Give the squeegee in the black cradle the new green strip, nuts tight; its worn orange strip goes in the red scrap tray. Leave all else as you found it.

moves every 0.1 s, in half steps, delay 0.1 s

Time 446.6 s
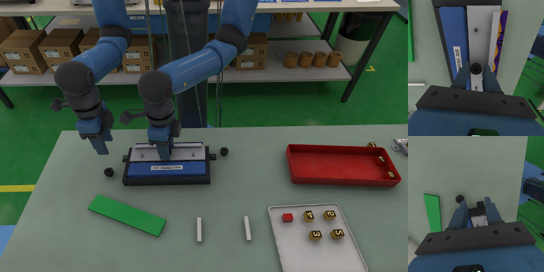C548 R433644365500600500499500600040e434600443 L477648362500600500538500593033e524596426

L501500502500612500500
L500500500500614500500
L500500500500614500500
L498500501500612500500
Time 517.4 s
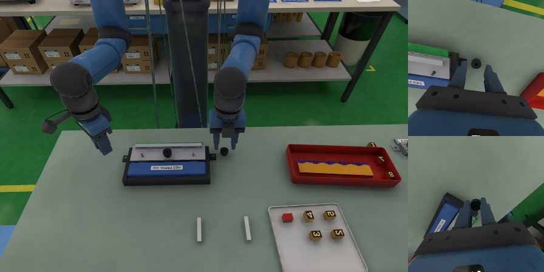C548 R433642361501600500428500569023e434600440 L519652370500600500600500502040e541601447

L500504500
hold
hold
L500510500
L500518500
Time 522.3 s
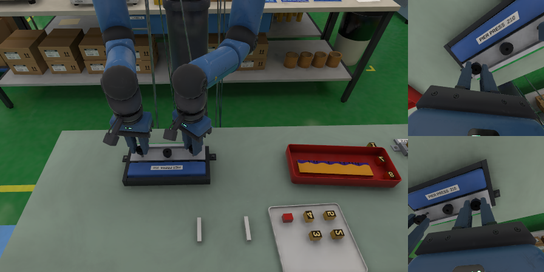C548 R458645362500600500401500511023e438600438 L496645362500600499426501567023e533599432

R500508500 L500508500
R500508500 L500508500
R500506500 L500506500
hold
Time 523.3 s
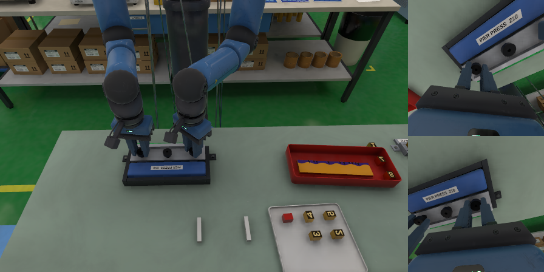C548 R458648362500600500402500519023e438600438 L496648362500600500431500573023e533598432

R498502501500616500500 L500502500500614500500
R498502501500620500500 L500502500500618500500
R500502500500620500500 L500502500500618500500
R500502500501620502500 L500502500500618500500
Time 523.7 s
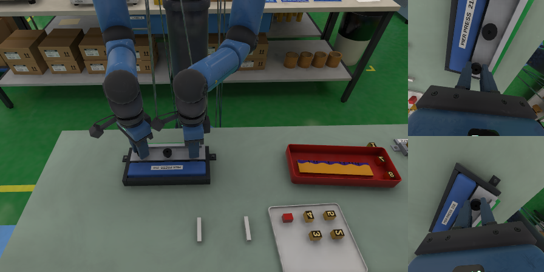C548 R458648362500600500449500586023e438600438 L496648362500600500509500600023e533598432

R500504500500618500500 L500502500500620500500
R500504500500618500500 L501502502500618500500
R500504500500620500500 L501502502500618500500
R500504500500620500500 L501502502500618500500
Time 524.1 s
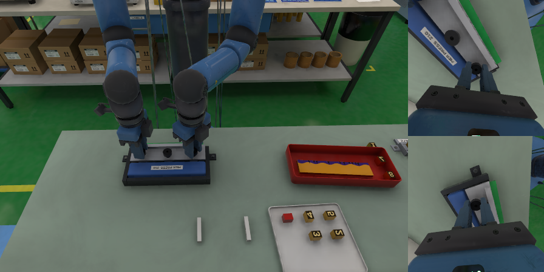C548 R458648362500600500525500597023e438600438 L496648362500600500577500564023e533598432

R500504500500618500500 L501502502500618500500
R500502500500618500500 L501502502500620500500
R500502500500620500500 L501502502500620500500
R500504500500620500500 L501502502500618500500
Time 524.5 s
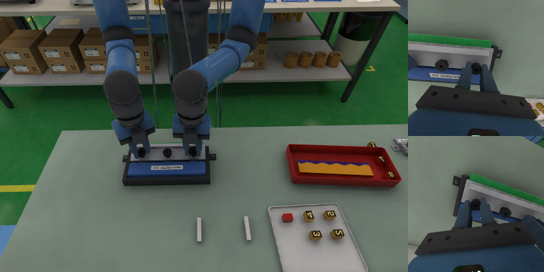C548 R458648362500600500591500541023e438600438 L496648362500600500598500480023e533598432

R500504500500620500500 L501502502500618500500
R500504500500618500500 L501502502500618500500
R500502500500618500500 L501502502500618500500
R500502500500618500500 L501502502500618500500
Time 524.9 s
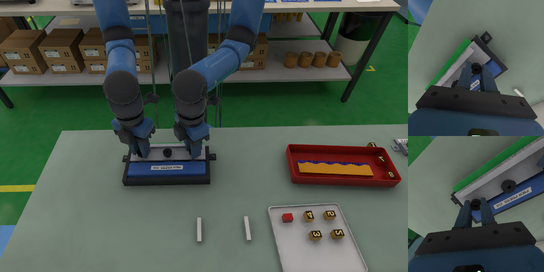C548 R458648362500600500583500444023e438600438 L495648362500600500536500407023e533598432

R500502500500620500500 L503502501500620500500
R500502500500620500500 L503502501500618500500
R500504500500618500500 L503502501500618500500
R500504500500610500510 L503502501500610500510
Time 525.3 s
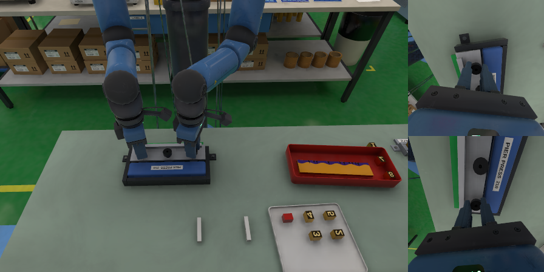C548 R458648362500600500508500400023e438600438 L495648362500600500449500414023e533598432

R498504501500570500500 L503502501500570500500
hold
R498504501498504501500 L503502501500504500500
hold
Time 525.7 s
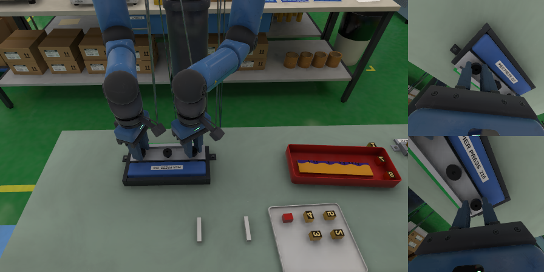C548 R458648362500600500466500406033e438600439 L496648362500600500418500442033e533599432

hold
R501498502500492500500 L500498500500490500500
R500498500500452500500 L498498501500452500500
R500500500502410499500 L497500499500410500500
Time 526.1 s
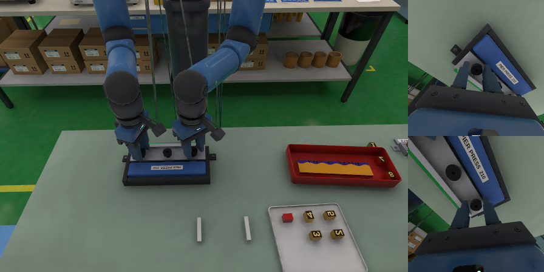C548 R458648362500600499473499404033e438600439 L496648362500600500423500436033e533599432

R500500500502390499500 L500500500500390500500
R500500500500388500500 L500500500500388500500
R500500500500386500500 L500500500500388500500
R501500502500386500500 L500500500500386500500
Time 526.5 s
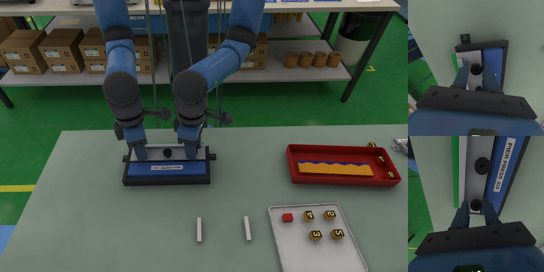C548 R458648362501600500542500409033e438600439 L496648362500600500482500402033e533599432

R500498500500388500500 L500498500500386500500
R500498500500388500500 L500498500500388500500
R500500500500386500500 L500500500500388500500
R500500500500386500500 L500500500500386500500
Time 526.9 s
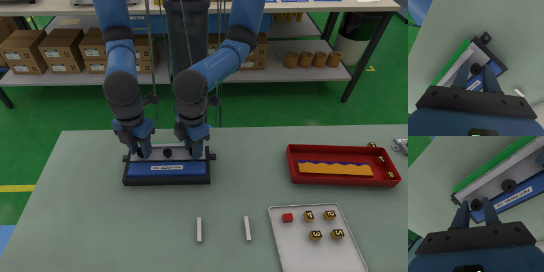C548 R458648362500600501599500483033e438600438 L496648362500600500571500429033e533598432

R500500500500388500500 L500500500500386500500
R500500500500386500500 L500500500500386500500
R500500500500386500500 L500500500500388500500
R500498500500388500500 L500500500500388500500
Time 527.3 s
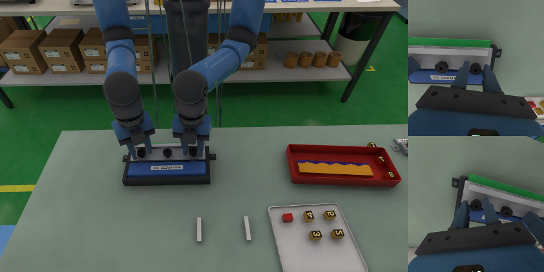C548 R458648362500600501577500564033e438600438 L496648362500600500600500507033e533598432

R500498500500388500500 L500500500500386500500
R500500500500388500500 L500498500498386501500
R500500500500386500500 L500498500498388501500
R500500500500386500500 L499500503500388500500
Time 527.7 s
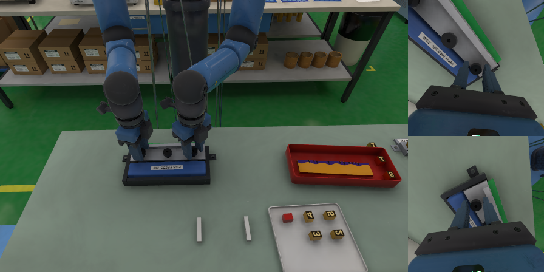C548 R458648362500600501503499600033e438600438 L496648362500600500560501580033e533599433

R500500500500388500500 L500500500500386500500
R500500500500388500500 L500500500500386500500
R500498500500386500500 L500500500500388500500
R500498500500394500467 L500500500500396500467
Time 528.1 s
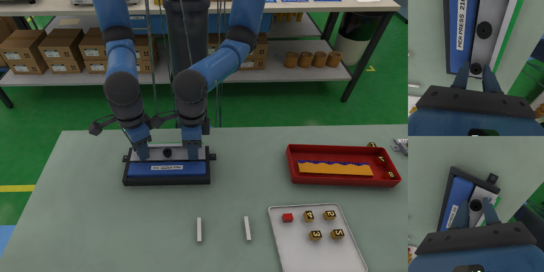C548 R458648362500600500426499568033e438600438 L496648362500600500478500598033e533599432

R501500502500434500500 L500498500500434500500
L500498500500476500500
R500500500500496500500 L500500500
hold
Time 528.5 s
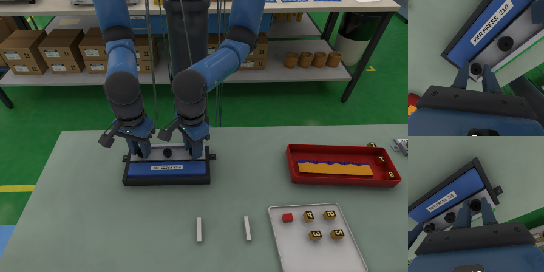C548 R458648362499600500406500534024e438600438 L496648362500600500442500581024e533598432

hold
hold
hold
R500500500500550500500 L501500502500550500500
R500500500500600500500 L501500502500600500500
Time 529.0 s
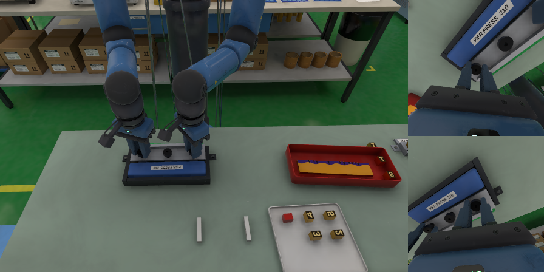C548 R458648362499600500412499547023e438600438 L496648362500600500455500589023e533599432

R498500501500618500500 L501500502500618500500
R498500501500618500500 L501500502500618500500
R498500501500620500500 L501500502500618500500
R498500501498620501500 L501500502500618500500
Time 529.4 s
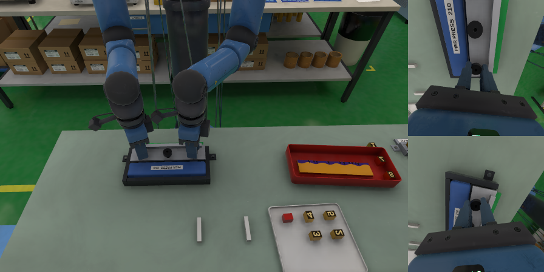C548 R458648362500600501470499595023e438600438 L496648362500600500530500595023e533599432

R498500501498618501500 L501500502500620500500
R498500501500618500500 L501500502500620500500
R498500501500620500500 L501500502500618500500
R498500501500618500500 L501500502500618500500
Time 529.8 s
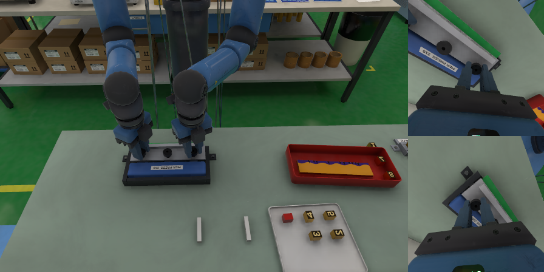C548 R458648362500600501556499583023e438600438 L496648362500600500594500535023e533599432

R498500501500618500500 L501500502500620500500
R498500501500620500500 L501500502500618500500
R498500501500620500500 L501500502500618500500
R498500501500618500500 L501500502500618500500
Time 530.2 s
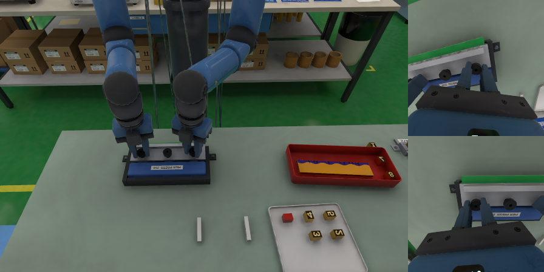C548 R458648362501600500600499496023e438600438 L496648362500600500580500440023e533599432

R499500503500618500500 L501500502500618500500
R499500503500618500500 L501500502500618500500
R501500502500618500500 L501500502500620500500
R501500502500618500500 L501500502500620500500
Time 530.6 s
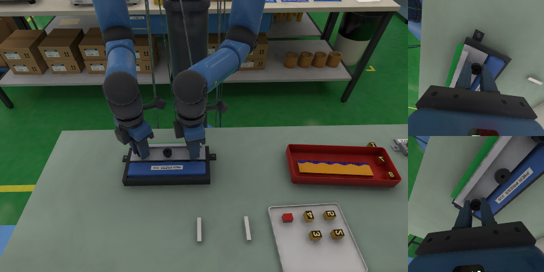C548 R458648362501600500560500420023e438600439 L496648362500600500502500400023e533598432

R500500500500620500500 L501500502500618500500
R500500500500620500500 L501500502500618500500
R500500500500618500500 L501500502500618500500
R500500500500610500510 L501500502500610500510
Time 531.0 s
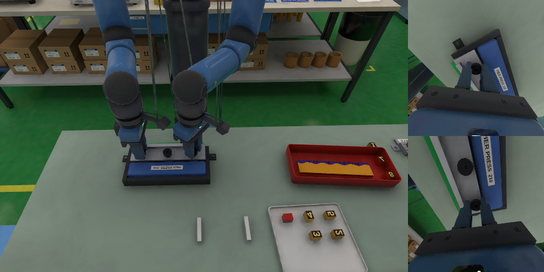C548 R458648362500600500474500403023e438600439 L496648362500600500424500436023e533598432

R500500500500570500500 L501500502500570500500
hold
L501500502500504500500
R500500500500500500500
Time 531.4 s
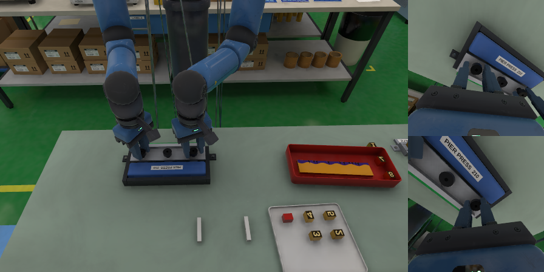C548 R458649362500600499446500416033e438600439 L496648363500600500407500462033e533599432

hold
R500498500500492500500 L499500498500492500500
R500498500500452500500 L500500500500452500500
R500500500500410500500 L500500500500410500500
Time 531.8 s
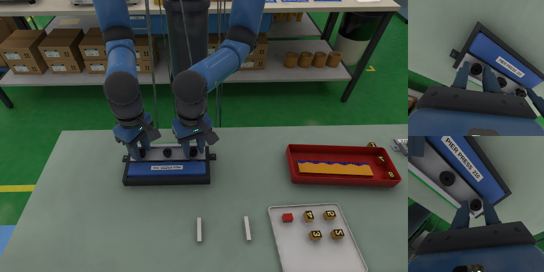C548 R458648362500600499452500412033e438600439 L496649362500600500410500456033e533598432

R501500502500392500500 L500498500500390500500
R501500502500388500500 L500498500500386500500
R500500500500386500500 L500500500500388500500
R500500500500386500500 L500500500500388500500
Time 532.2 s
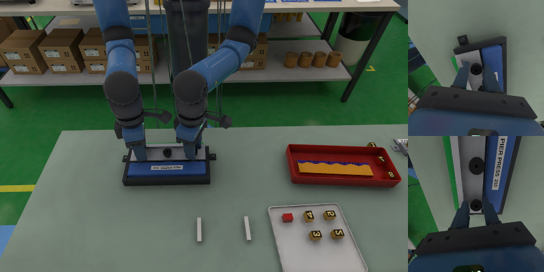C548 R458649362500600500541499409033e438600439 L496648362500600500481500402033e533598432

R500498500500386500500 L500500500500386500500
R500498500501388502500 L500500500500386500500
R500500500501388502500 L500500500500388500500
R500500500500386500500 L500500500500388500500
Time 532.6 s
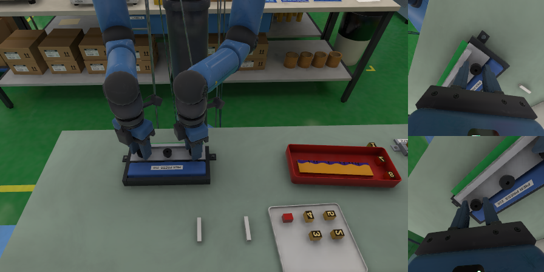C548 R458649362500600500596500471033e438600438 L496649362500600500562500421033e533599432

R500500500500386500500 L500498500500386500500
R498500501500386500500 L498498501500386500500
R498498501500388500500 L498500501500388500500
R500498500500388500500 L500500500500388500500
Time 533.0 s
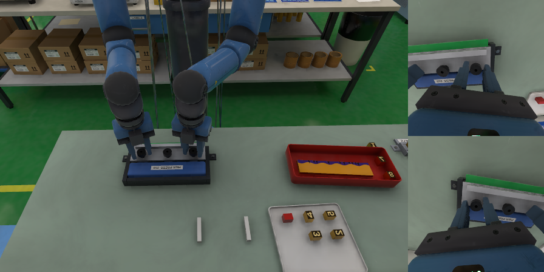C548 R458648362500600500584500554033e438600439 L496648362500600500600500495033e533599432

R500500500500386500500 L501500502501386502500
R500500500500386500500 L500500500501386502500
R501500502500388500500 L500500500500388500500
R501500502500388500500 L500498500500388500500
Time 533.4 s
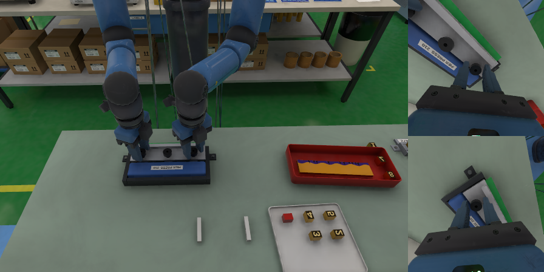C548 R458648362500600500525500597033e438600438 L496649362499600500576500565033e533599432

R500500500500386500500 L500498500500386500500
R500498500500386500500 L500500500500386500500
R500498500500388500500 L500500500500388500500
R500500500498396501467 L500500500500394500467
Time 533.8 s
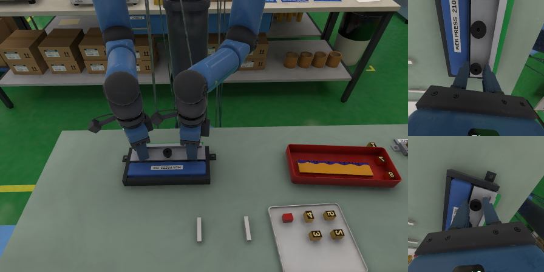C548 R458648362500600500443500582033e438600438 L496648362500600500501500600033e533599432

R500500500498434501500 L500500500500434500500
R500500500500476500500 L500500500500478500500
hold
hold
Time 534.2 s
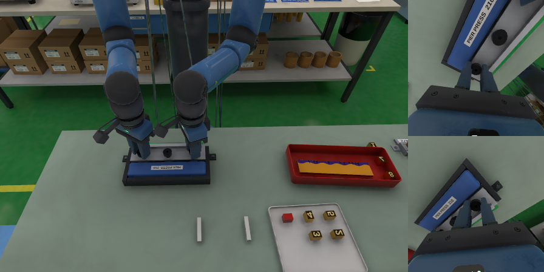C548 R458648362500600500415500553024e438600439 L496649362500600500462500593023e533599432

hold
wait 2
R500500500500550500500 L500498500500550500500
R500500500500600500500 L500498500500600500500
R498500501500618500500 L500498500500616500500
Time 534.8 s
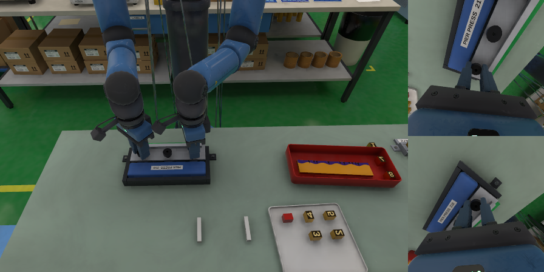C548 R458649362500600500441500580023e438600439 L496649362500600500498500600023e533599432

R498500501500618500500 L501498502500618500500
R500500500500618500500 L501498502500618500500
R500500500500620500500 L501498502500618500500
R500500500500618500500 L501498502500618500500
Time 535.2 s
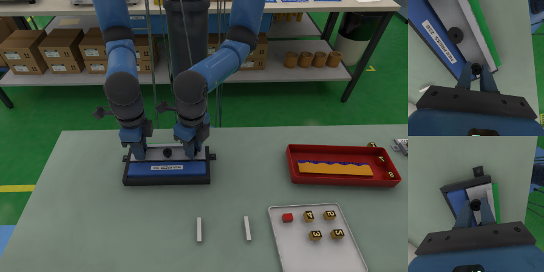C548 R458649362500600500526500597023e438600438 L496649362500600500577500564023e533599432

R498500501500618500500 L501498502500618500500
R500500500500618500500 L501498502500618500500
R500500500500618500500 L501498502500620500500
R500500500500618500500 L501498502500620500500
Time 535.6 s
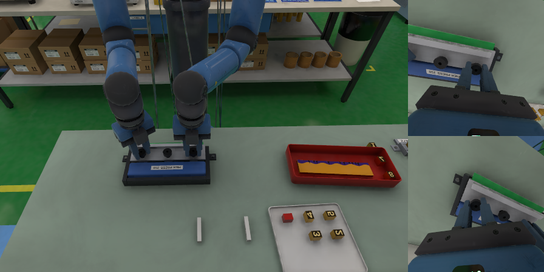C548 R458649362500600501591500540023e438600438 L496649362500600500598500480023e533598432

R500500500500620500500 L501498502500618500500
R500500500500620500500 L501498502500618500500
R500500500500618500500 L501498502500618500500
R500500500500618500500 L501498502500620500500
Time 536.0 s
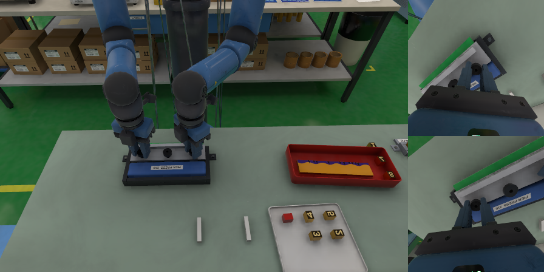C548 R458649362500600500589500454023e438600438 L496649362500600500546500411023e533598432

R500500500500620500500 L501498502500620500500
R500500500500620500500 L501498502500618500500
R500500500500618500500 L501498502500618500500
R500500500500618500500 L501498502500620500500
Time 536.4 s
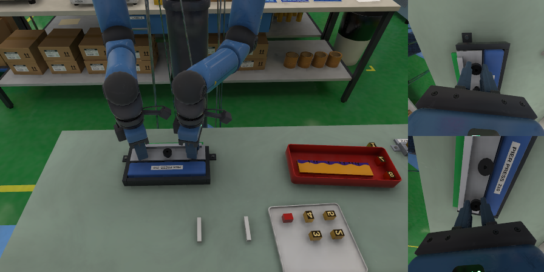C548 R458649362501600500529500404023e438600439 L496649362500600500469500405023e533598432

R500500500500620500500 L503498501500620500500
R500500500500620500500 L503498501500618500500
R500500500500610500510 L503498501500610500510
R498500501500568500500 L501498502500570500500
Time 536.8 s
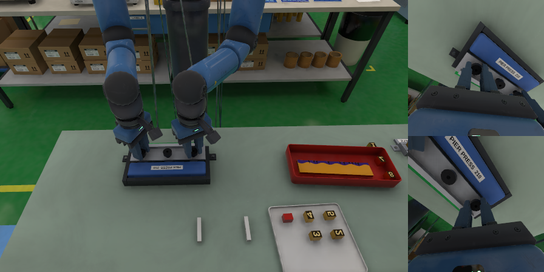C548 R458649362500600500436500423023e438600439 L496649362500600500404500473023e533599432

R498500501500524500500
hold
hold
L500500500
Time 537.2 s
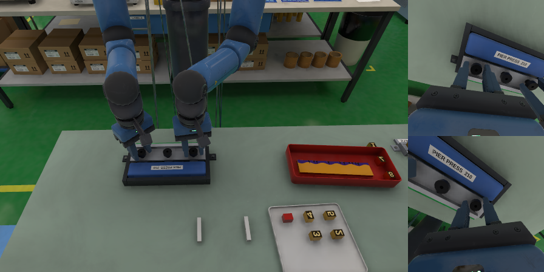C548 R458649362500600500428500430033e438600439 L496649362500600500401500484033e533599433

R500500500500492500500 L500500500500492500500
R502500499500452500500 L500500500500452500500
R502498499500410500500 L500500500500410500500
R501498502500390500500 L500500500500392500500
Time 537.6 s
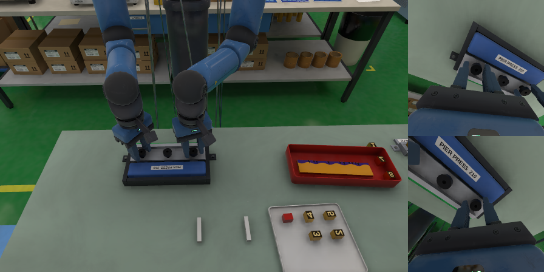C548 R458649362500600500448500415033e438600439 L496649362500600500408500460033e533599433

R501498502500388500500 L500500500500388500500
R500500500500386500500 L500500500500386500500
R500500500500386500500 L500498500500386500500
R500500500500388500500 L500498500500386500500
